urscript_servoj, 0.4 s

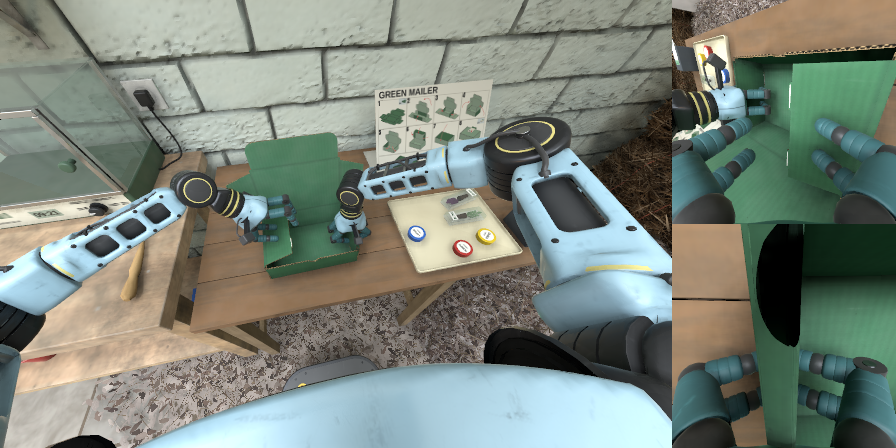R joints 92 27 -124 88 93 -57 -31, 481 -131 -2, 1 1 -100, -2 100 1, 3, tips 19 -11 107, 19 8 106, -19 8 107, -19 -11 107. L joints 63 44 -74 100 97 -58 -43, 475 41 123, 2 -65 -76, -3 76 -65, 59, tips 19 37 120, 19 -38 120, -19 -38 120, -19 37 120. Torso joints 702. Base. Head -12 54. Camera 121 -14 593, 57 -12 -81, -21 -98 0
servoj([1.5990, 0.4714, -2.1572, 1.5345, 1.6209, -0.9886, -0.5446]) # right
rq_move(248) # right
set_thumb([0.019, -0.011, 0.107]) # right
set_index([0.019, 0.008, 0.106]) # right
set_middle([-0.019, 0.008, 0.107]) # right
set_ring([-0.019, -0.011, 0.107]) # right
servoj([1.1003, 0.7746, -1.2854, 1.7423, 1.6907, -1.0204, -0.7478]) # left
rq_move(121) # left
set_thumb([0.019, 0.037, 0.120]) # left
set_index([0.019, -0.038, 0.120]) # left
set_middle([-0.019, -0.038, 0.120]) # left
set_ring([-0.019, 0.037, 0.120]) # left
set_torso([0.702])
set_base([0.000, 0.000, 0.0000])
set_head([-0.2101, 0.9431])

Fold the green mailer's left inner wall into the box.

servoj([1.5761, 0.4610, -2.1631, 1.5050, 1.6221, -0.9813, -0.5584]) # right
rq_move(255) # right
set_thumb([0.019, -0.002, 0.100]) # right
set_index([0.019, -0.004, 0.096]) # right
set_middle([-0.019, -0.004, 0.096]) # right
set_ring([-0.019, 0.003, 0.096]) # right
servoj([1.0454, 0.9527, -1.1953, 1.7673, 1.8621, -1.0546, -0.9410]) # left
rq_move(119) # left
set_thumb([0.019, 0.038, 0.120]) # left
set_ring([-0.019, 0.038, 0.120]) # left
set_base([0.000, 0.000, 0.0002])
